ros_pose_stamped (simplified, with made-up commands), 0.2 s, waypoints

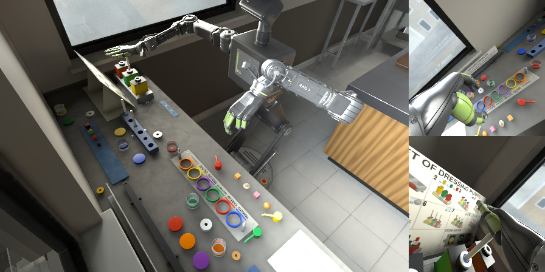R 543 -573 186, 39 -28 -88, 72 -50 48, 28, tips 56 104 75, 27 141 101, 4 154 102, -17 145 97, -40 123 85. L 423 330 348, -1 0 -100, -100 0 1, 58, tips 15 -11 124, 24 -83 125, 7 -83 125, -10 -40 66, -22 -39 60. Base. Camera 872 785 962, -38 -57 -73, -83 55 1
right_pose: {position: {x: 0.5434, y: -0.5731, z: 0.1862}, orientation: {x: 0.859, y: 0.448, z: 0.112, w: 0.219}}
right_gripper: {position: 0.0283}
right_thumb: {thumb_x: 0.0557, thumb_y: 0.1038, thumb_z: 0.0747}
right_index: {index_x: 0.0265, index_y: 0.1405, index_z: 0.1007}
right_middle: {middle_x: 0.0040, middle_y: 0.1537, middle_z: 0.1022}
right_ring: {ring_x: -0.0175, ring_y: 0.1449, ring_z: 0.0975}
right_little: {little_x: -0.0402, little_y: 0.1229, little_z: 0.0851}
left_pose: {position: {x: 0.4234, y: 0.3298, z: 0.3475}, orientation: {x: 0.707, y: -0.707, z: -0.004, w: 0.002}}
left_gripper: {position: 0.0576}
left_thumb: {thumb_x: 0.0147, thumb_y: -0.0106, thumb_z: 0.1243}
left_index: {index_x: 0.0241, index_y: -0.0832, index_z: 0.1252}
left_middle: {middle_x: 0.0067, middle_y: -0.0831, middle_z: 0.1253}
left_ring: {ring_x: -0.0097, ring_y: -0.0401, ring_z: 0.0658}
left_little: {little_x: -0.0216, little_y: -0.0388, little_z: 0.0596}
base: {forward: 0.0000, left: 0.0000, turn_left: 0.000}

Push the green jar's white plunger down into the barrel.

right_pose: {position: {x: 0.5421, y: -0.5736, z: 0.1749}, orientation: {x: 0.860, y: 0.448, z: 0.111, w: 0.217}}
right_gripper: {position: 0.0285}
right_thumb: {thumb_x: 0.0556, thumb_y: 0.1041, thumb_z: 0.0747}
right_index: {index_x: 0.0271, index_y: 0.1438, index_z: 0.0966}
right_middle: {middle_x: 0.0040, middle_y: 0.1538, middle_z: 0.1023}
right_ring: {ring_x: -0.0174, ring_y: 0.1449, ring_z: 0.0975}
right_little: {little_x: -0.0402, little_y: 0.1230, little_z: 0.0850}
left_pose: {position: {x: 0.4241, y: 0.3290, z: 0.3475}, orientation: {x: 0.707, y: -0.707, z: -0.004, w: 0.002}}
left_gripper: {position: 0.0578}
left_thumb: {thumb_x: 0.0148, thumb_y: -0.0112, thumb_z: 0.1245}
left_index: {index_x: 0.0241, index_y: -0.0834, index_z: 0.1252}
left_middle: {middle_x: 0.0066, middle_y: -0.0825, middle_z: 0.1253}
left_ring: {ring_x: -0.0098, ring_y: -0.0400, ring_z: 0.0658}
left_little: {little_x: -0.0214, little_y: -0.0388, little_z: 0.0596}
base: {forward: 0.0002, left: -0.0001, turn_left: 0.000}
